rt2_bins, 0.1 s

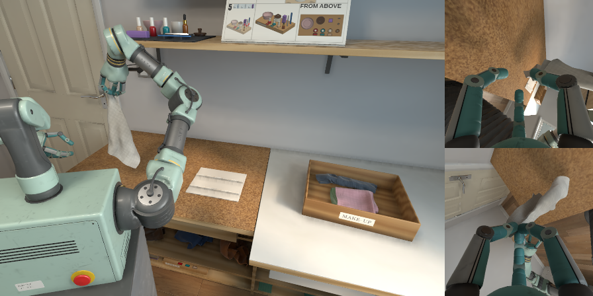R 546 -53 404, 49 32 -81, -87 20 -45, 0, tips 0 -10 145, 5 3 143, -6 4 144. L 527 163 175, 38 -73 -56, 67 -20 72, 44, tips 0 30 147, 26 -15 147, -26 -15 147. Base. Camera -455 -295 666, 86 -16 -47, -18 -98 1

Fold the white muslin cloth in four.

0 125 129 128 128 128 135 255 128 128 128 128 128 128 128 128 128 128 127 130 128 128 121 180 128 128 128 128 128 128 128 128 128 128 128 128
